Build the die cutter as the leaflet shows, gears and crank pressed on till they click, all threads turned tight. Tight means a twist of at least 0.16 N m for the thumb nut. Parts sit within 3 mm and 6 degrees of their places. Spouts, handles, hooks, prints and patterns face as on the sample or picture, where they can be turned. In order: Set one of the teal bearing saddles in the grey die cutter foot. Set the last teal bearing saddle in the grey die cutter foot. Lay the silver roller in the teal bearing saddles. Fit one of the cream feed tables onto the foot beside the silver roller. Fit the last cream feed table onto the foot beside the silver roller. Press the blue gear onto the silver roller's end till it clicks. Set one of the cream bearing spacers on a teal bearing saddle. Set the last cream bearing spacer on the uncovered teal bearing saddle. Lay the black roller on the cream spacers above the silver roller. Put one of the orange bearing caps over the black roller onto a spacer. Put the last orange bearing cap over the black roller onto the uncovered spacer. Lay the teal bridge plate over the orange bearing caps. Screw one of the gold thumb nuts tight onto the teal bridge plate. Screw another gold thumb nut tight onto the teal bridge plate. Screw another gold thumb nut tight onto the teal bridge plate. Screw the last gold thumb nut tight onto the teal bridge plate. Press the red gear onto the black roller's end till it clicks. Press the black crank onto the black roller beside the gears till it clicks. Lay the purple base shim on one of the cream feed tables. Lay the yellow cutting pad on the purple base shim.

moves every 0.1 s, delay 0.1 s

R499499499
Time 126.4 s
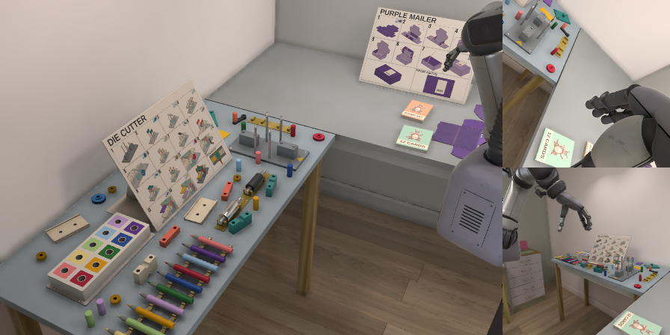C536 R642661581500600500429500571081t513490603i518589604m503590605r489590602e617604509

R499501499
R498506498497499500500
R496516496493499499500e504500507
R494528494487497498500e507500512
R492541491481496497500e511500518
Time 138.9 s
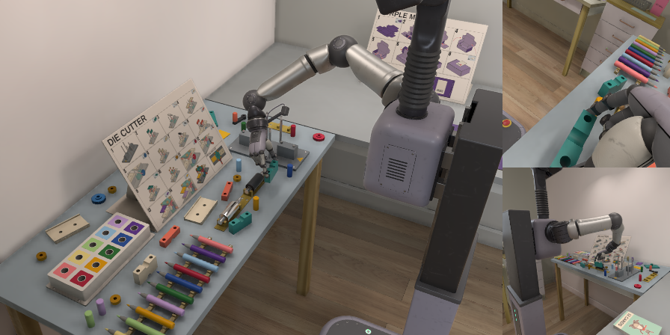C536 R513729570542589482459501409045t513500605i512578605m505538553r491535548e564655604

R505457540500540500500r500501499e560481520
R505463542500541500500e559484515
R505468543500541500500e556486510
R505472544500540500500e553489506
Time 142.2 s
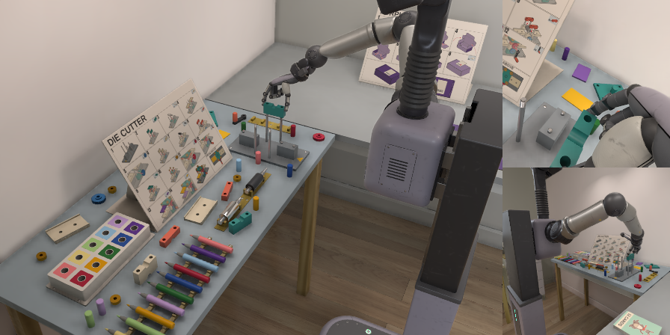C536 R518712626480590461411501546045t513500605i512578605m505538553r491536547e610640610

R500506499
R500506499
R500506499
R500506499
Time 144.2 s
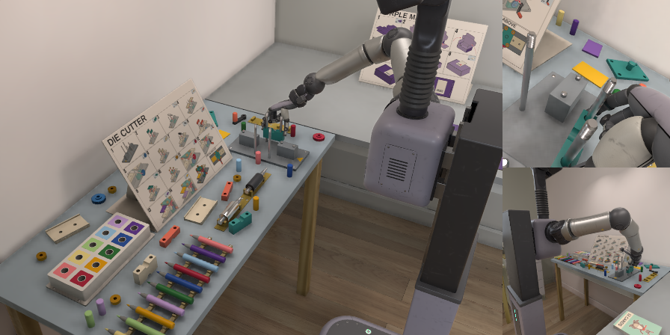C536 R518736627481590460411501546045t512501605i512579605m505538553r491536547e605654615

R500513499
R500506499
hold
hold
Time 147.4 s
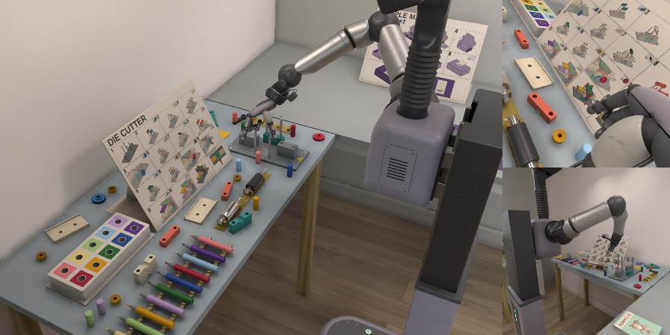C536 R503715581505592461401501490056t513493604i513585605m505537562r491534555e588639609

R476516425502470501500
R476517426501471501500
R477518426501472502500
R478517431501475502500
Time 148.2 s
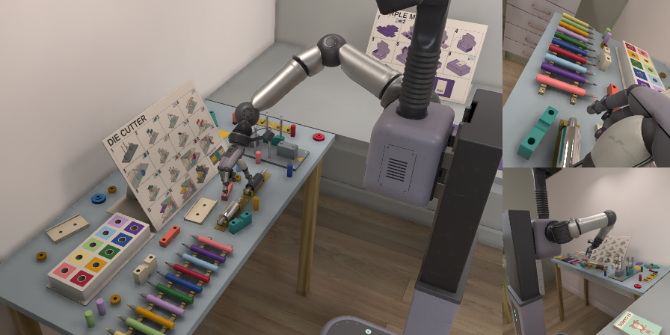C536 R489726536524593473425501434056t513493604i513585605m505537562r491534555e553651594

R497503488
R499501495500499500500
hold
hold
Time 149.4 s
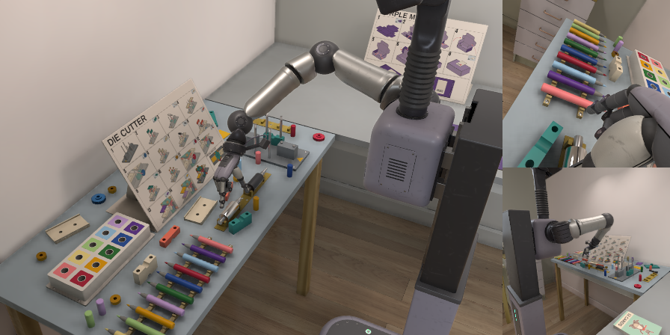C536 R487728530526593475429500430056t513493604i513585605m505537562r491534555e549654590

R503505496
R506511492
R509520487
R509526486
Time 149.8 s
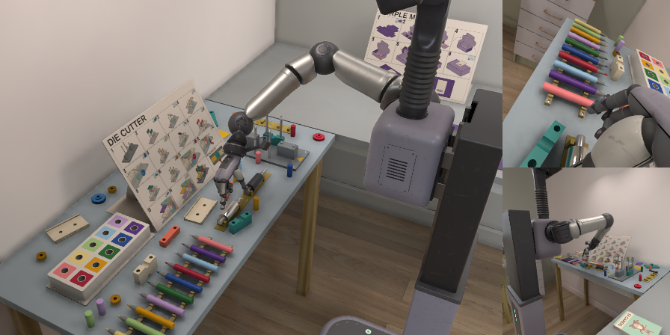C536 R488730530526593475429500430056t513493604i513585605m505537562r491534555e549654590

R508528487
R506526490
R504522494
R502518498
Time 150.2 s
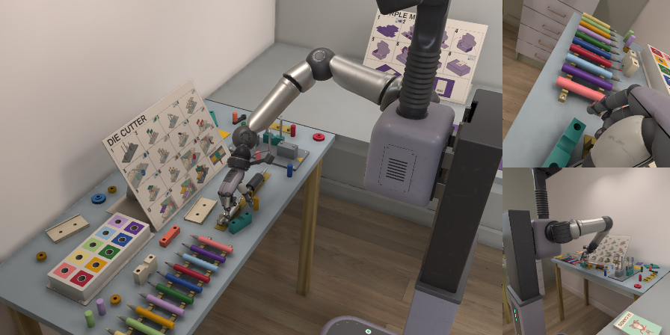C536 R491738526526593475429500430056t513493604i513585605m505537562r491534555e547658589

R501512499
hold
hold
Rt500505500i500496500
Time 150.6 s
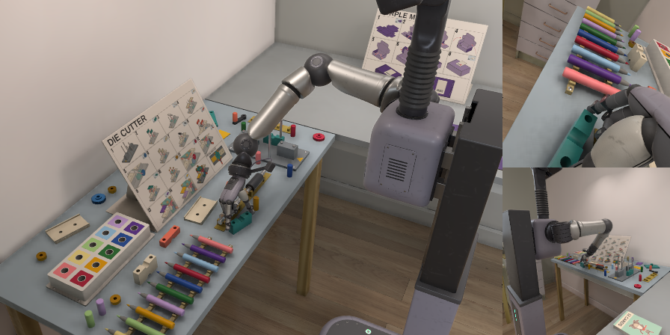C536 R491743525526593475429500430056t513493604i513585605m505537562r491534555e546662588

Rt500506500i500495500
Rt500505500i500495500
Rt500505500i500495500
Rt500502500i500498500
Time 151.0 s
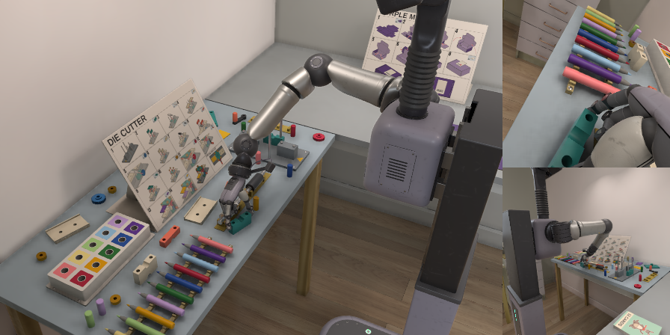C536 R491743525526593475429500430048t513498604i513581605m505537562r491534555e546662588

Rt500509501i500492501m500500499r500500499
Rt500516501i501484501m500500497r500500498
Rt500521501i501480501
Rt501520500m500500497r500500498
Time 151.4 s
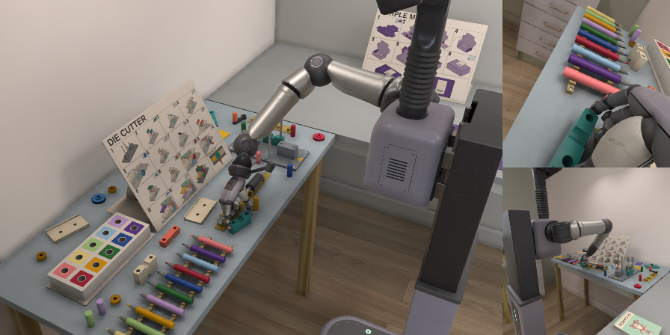C536 R491743525526593475429500430045t513500604i513579605m505537561r491534554e546662588

Rt501521500i501479500m500500497r500500498
Rr500500498
Rm500500497r500500498
hold
Rm500500498r500500498
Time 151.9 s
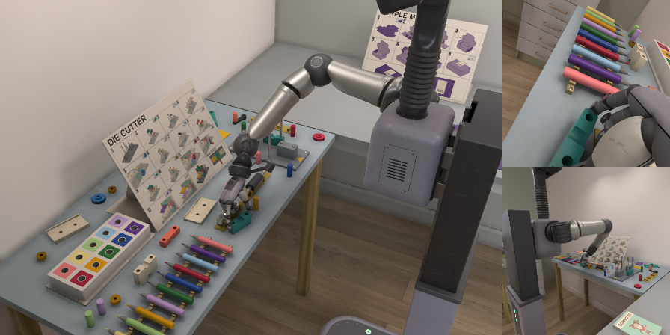C536 R491743525526593475429500430045t513500605i513578606m505537556r491534551e546662588

Rm500500498r500501498
R501494500
R501484500m500501498r500501498e504492504
R502472507500503500500
R504462519500509500500
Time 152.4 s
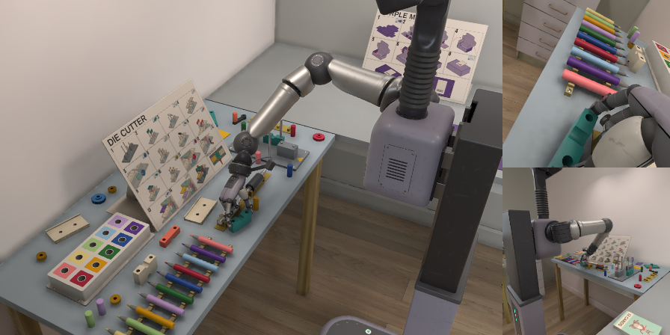C536 R491741525526593475429500430045t513500605i513578606m505538553r491535548e547661588

R508458536500516500500
R513458553500523500500
R516462565500529500500
R517466571500533500500
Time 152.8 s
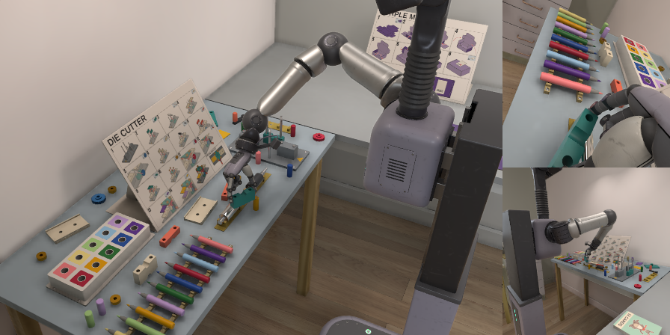C536 R493728538520593470417500444045t513500605i513578606m505538552r491536547e555649595

R518469573500535500500
R518472574500536500500
R518474575500536500500
R518476575500537499500
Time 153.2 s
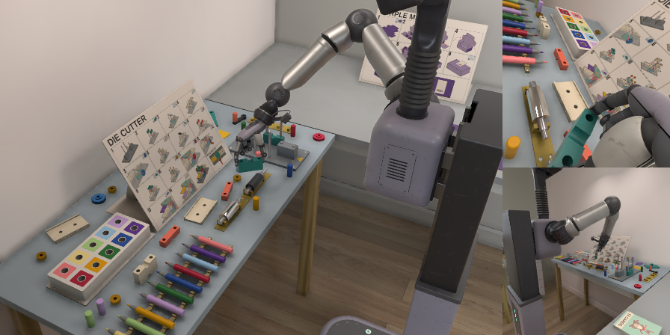C536 R499717563506593465402500482045t513500605i513578606m505538552r491536547e574636602

R518479576501536499500
R518481576501535499500
R517484573501531500500
R515488566501527500500
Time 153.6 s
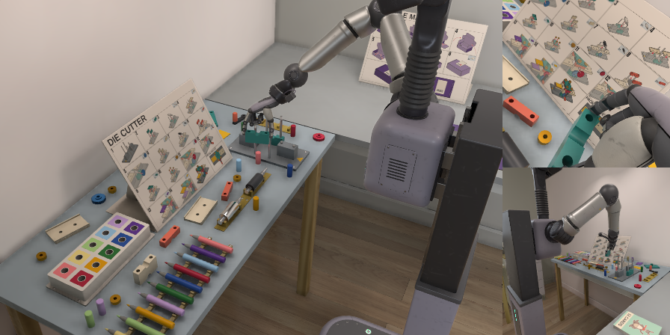C536 R504711588492593464403500523045t513500605i513578606m505538552r491536547e588626601

R512493554501520500500
R508497540501514499500
R505499525501509499500
hold
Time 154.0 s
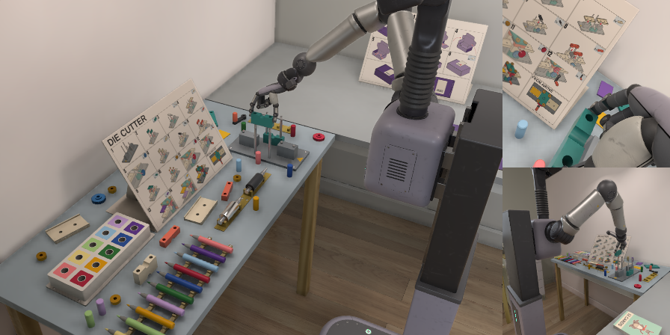C536 R508708606484593467410500544045t513500605i513578606m505538552r491536547e594623600

R501500504t502520500r500501499
hold
hold
hold
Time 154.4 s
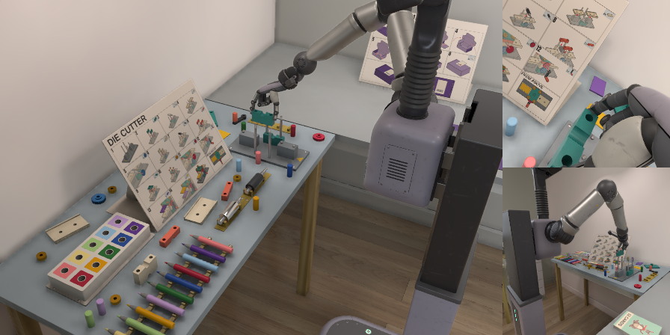C536 R508709608484593468412500547045t513500605i513578606m505538552r491536547e594622599

hold
hold
R500499498
R499499498
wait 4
R500502499
R500504499501500499500
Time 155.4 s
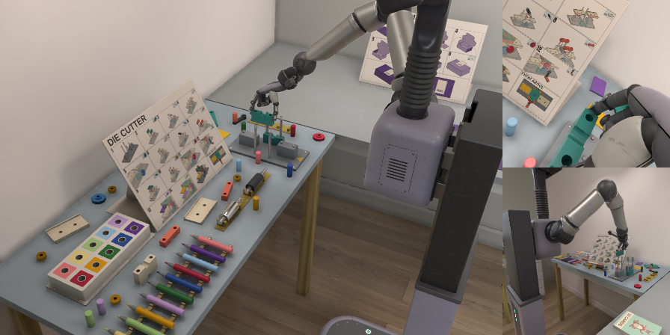C536 R508709608484593468412500547045t513500605i513578606m505538552r491536547e593622599

R499506500502500499500
R499506500
R499506500
R500506499
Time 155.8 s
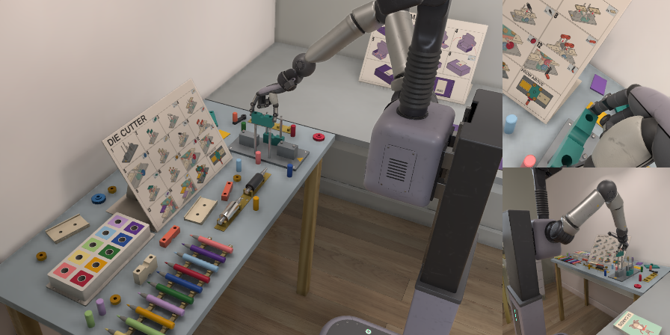C536 R508710608485594470412501547045t513500605i513578606m505538552r491536547e592622599

R500506499
R500506499
R500506499t500520500
R500506499
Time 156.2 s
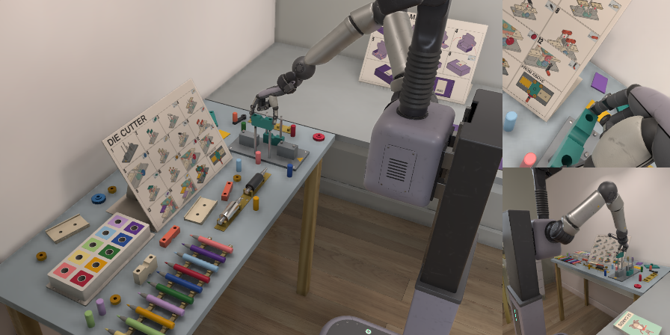C536 R508713608485594470412501547045t513500605i513578606m505538552r491536546e591624600

R500507499
R500507499
R500507499
R500506499
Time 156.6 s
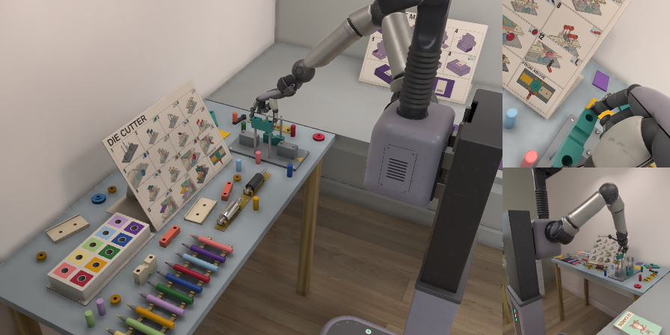C536 R508715608485594470412500547045t513500605i513578606m505538552r491536547e590625601

hold
hold
hold
hold
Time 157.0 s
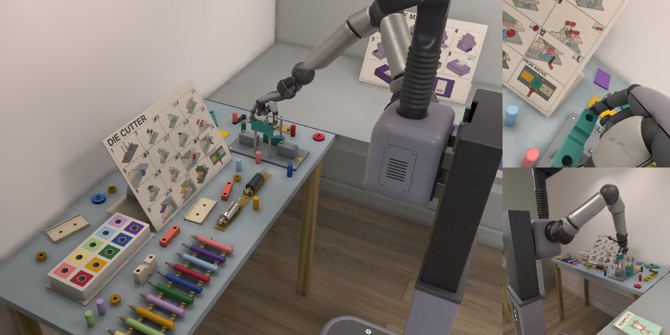C536 R508717608485594470412500547045t513500605i513578606m505538552r491536546e589626602

R500507498
R500515499
R500523499
R500527499
R500528499
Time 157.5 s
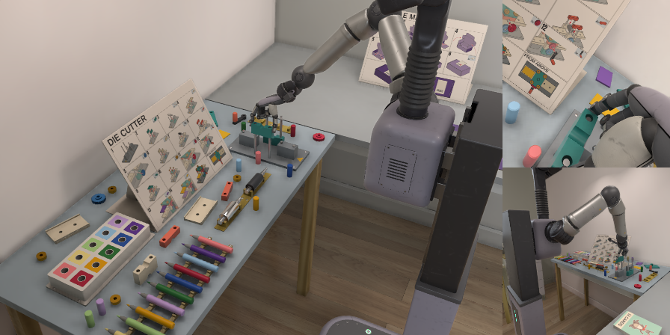C536 R508721608485594470412500547045t513500605i513578606m505538552r491536546e588628603

R500528499
R501528499
R501528499
R500527499
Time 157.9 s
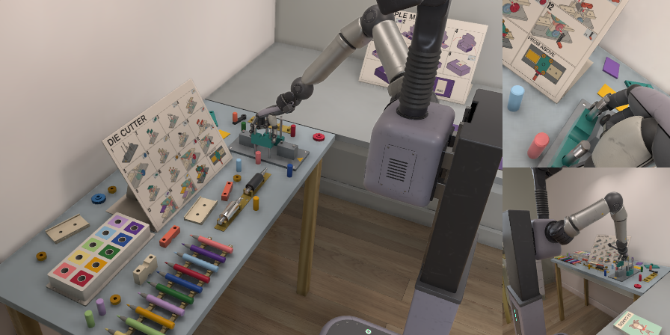C536 R508731608485594470412501547045t513500605i513578606m505538552r491536546e585635606

R500524499
R500519499
R500513499
R500507499
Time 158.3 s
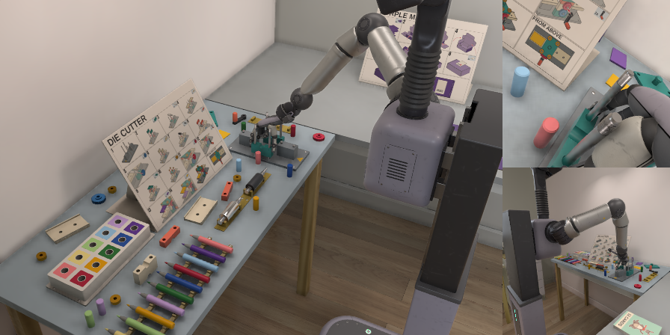C536 R508738608485594470412501547045t513500605i513578606m505538552r491536546e583641608

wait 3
Rt500510501i501490501
Rt500501500i500500501
Rt500499500i500502500
Rt500498500i500502500
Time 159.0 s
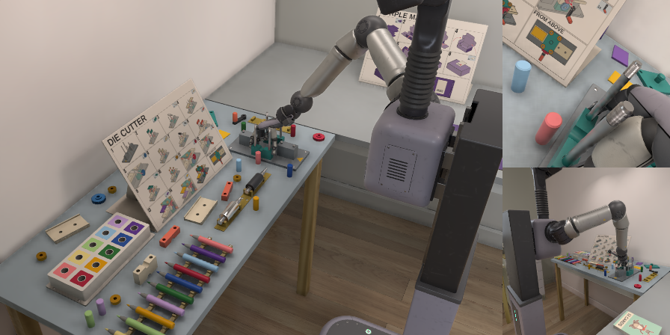C536 R508741608484594470412500547047t513499605i513580606m505538552r491536546e583643609

Rt500497501i500503500
Rt500495500i500504500m500499502r500499502
Rt500495499i500503499m500500505r500499504
Rt500496499m500500506r500499504
R500494498i500502499m500500505r500499505
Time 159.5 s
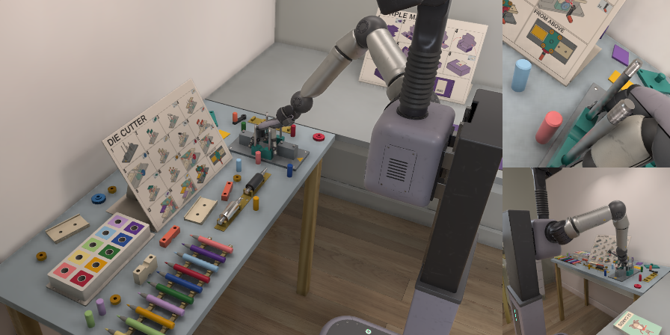C536 R508741608484594470412500547055t513493604i513584605m505537555r491536548e583643609

R500484498i500503499m500500504r500499504
R500471498m500499504r500499504
R500461499
R500455498i500502499
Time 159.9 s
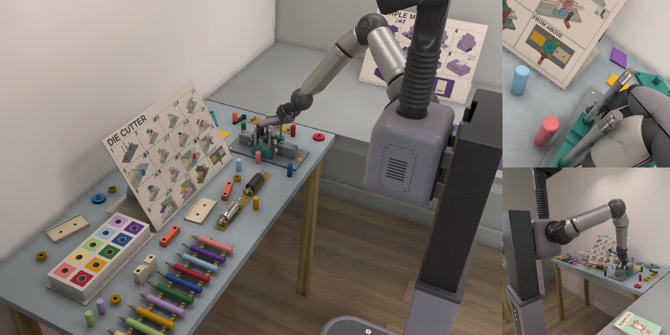C536 R508737608484594470412500547057t512491604i513584605m505537561r492534554e584640608

R500453499t500501500
R500452499t500511501i500501500
R500451499t500514501
R500455499t500513500
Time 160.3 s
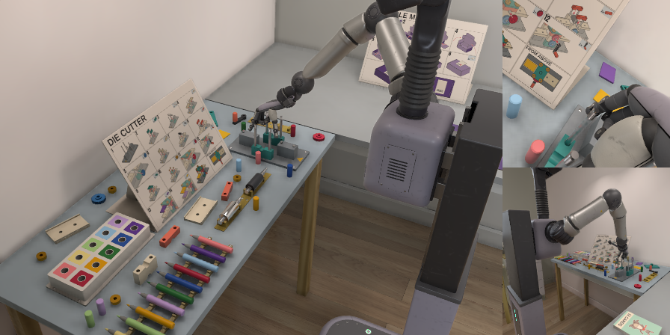C536 R508722608484594470412500547053t513494604i513583606m505536562r492534555e588629603

R501462499t500510500
R500473499t500500499i500498501
R500485499t500507500i500489502m500500499r500500499
Rt500504500i500498500m500501500r500500501
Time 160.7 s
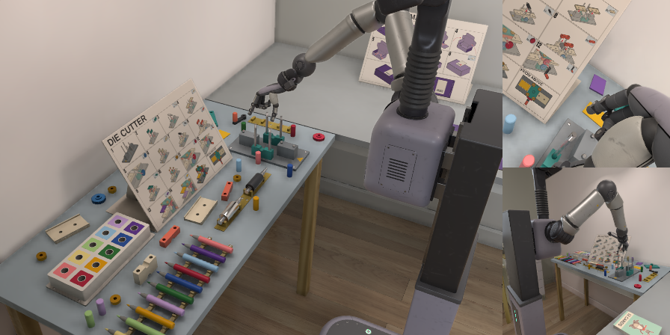C536 R508709608484594470412500547040t513508605i513585605m505536562r492534555e592622599

R500498499i500493499m500500501r500500501
Rt500502500i500493499m500500501
Rt500502500i500491499
Rt500499500i500498500
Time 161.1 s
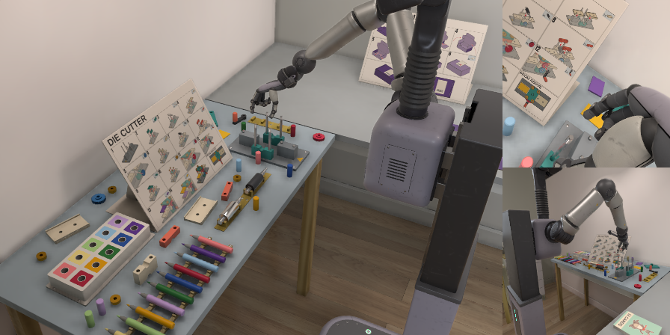C536 R508708608485594470412500547031t513512605i513574606m505537563r492534556e593621598

Rt500508499i500493500m500500498r500500499 B506500500
Rt500501500i500497500m500500499 B519500500
Ri500495500 B535500500
Rm500500501 B548499500
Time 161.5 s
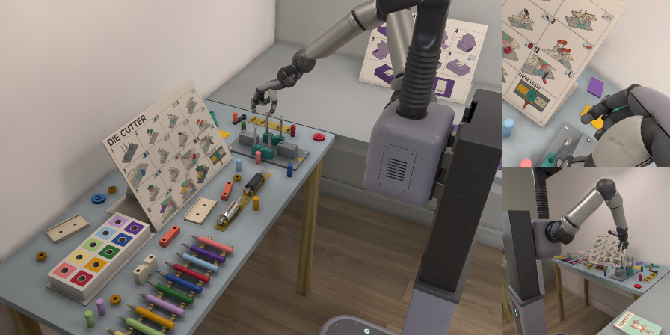C536 R507707609484594470412500547024t513516604i513567605m505537562r492534555e590621599

Rr500500501 B558499500
B563499500
B564500500
B560500500
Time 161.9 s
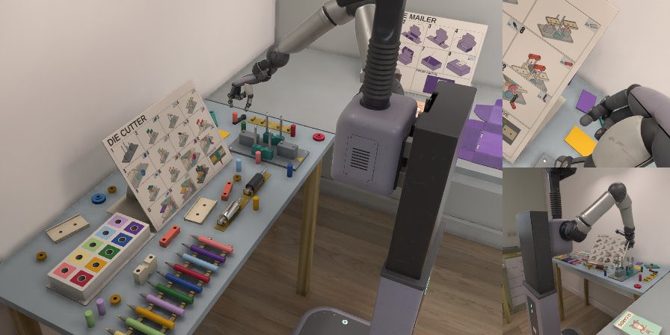C536 R489708618485594470412500547025t512514605i513565605m505537562r492534555e571621610

B553500500
B542499500
B528499500
B513500500
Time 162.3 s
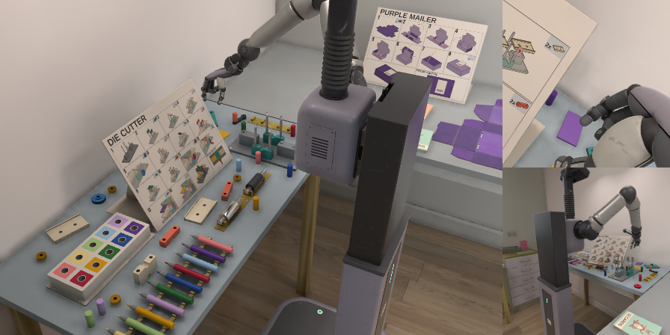C536 R466708631485594470412501547025t512513605i513565605m505537562r492534556e551621620

hold
hold
hold
hold
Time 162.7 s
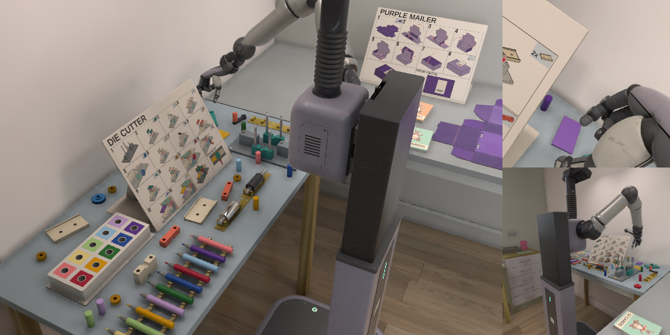C536 R464707631484594470412500547025t512513605i513565605m505537562r492534556e549621622

hold
hold
hold
hold
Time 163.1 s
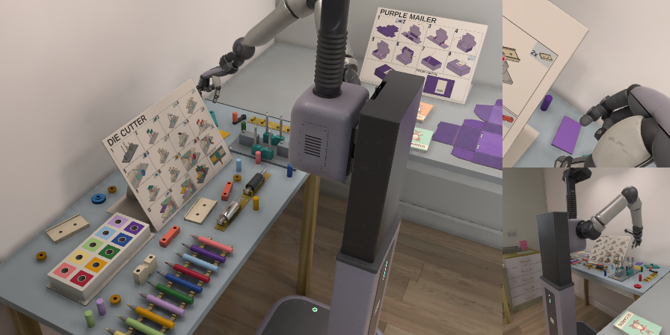C536 R463708632485594470412501547025t512513605i513565605m505537562r492534556e548621622

Rt500498500i500503500m500500502
Rt500491501i502509501m499501515
Rt500483500i504518500m499517534
Rt500481499i505519499m500545538
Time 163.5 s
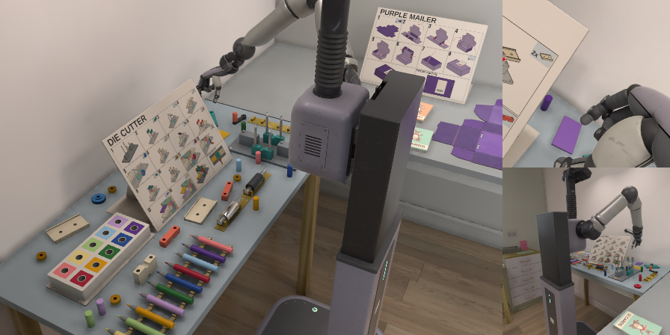C536 R464708632485594470412500547027t512512605i513567606m505536564r492534556e548621622

Rt501486498i504511499m501545525
Rt500491498i504506498m501531508
Rm501516500
Rm500509500
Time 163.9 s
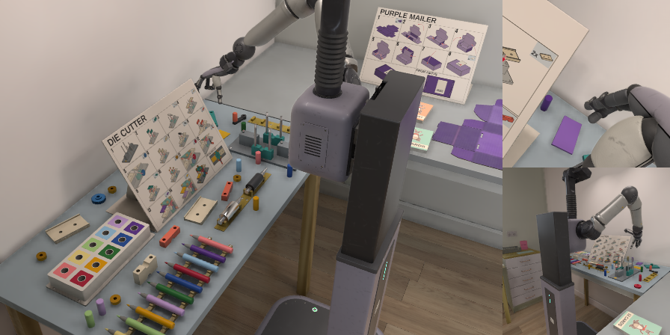C536 R463708632485594470412500547080t513492604i519587605m505581606r492534556e548621622

hold
Rm500502500
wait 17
Ri500503499
hold
hold
Re504504504
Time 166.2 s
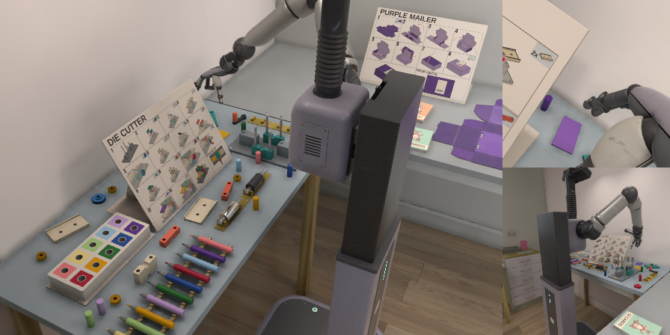C536 R463708632485594470412500547081t512489603i520587605m505589605r492534556e548621622

hold
Re508507507
Re508508508
Re510510509
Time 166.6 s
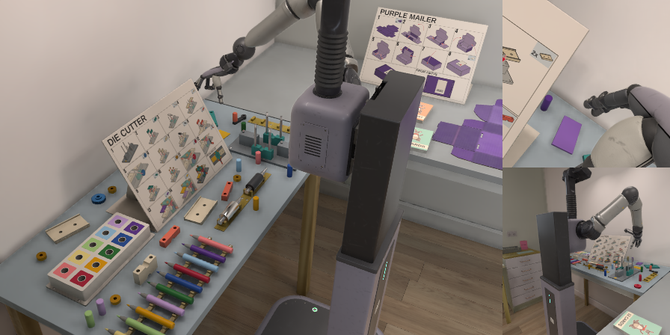C536 R464708632485594470412500547081t512489603i520588605m505589605r492534556e549622623

Re510511510
Re511514511
Re513517513
Re515521514
